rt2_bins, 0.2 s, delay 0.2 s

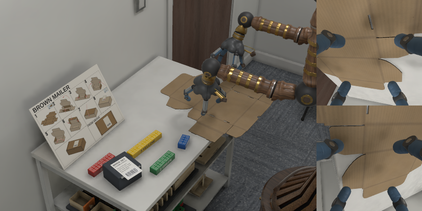R 646 85 84, 4 46 -89, 49 76 42, 122, tips 0 -72 179, 69 0 179, 0 69 179, -69 0 179. L 541 343 81, 34 -25 -91, -63 66 -42, 121, tips 0 72 179, 69 0 179, 0 -69 179, -69 0 179. Base. Camera -700 1735 1445, 60 -53 -60, -67 -74 -1

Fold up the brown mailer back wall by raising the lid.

0 133 126 128 134 143 113 137 128 135 128 125 128 128 128 125 128 131 128 128 114 113 127 135 123 134 138 128 121 128 122 128 128 128 134 128 134 128 128 128 128 128
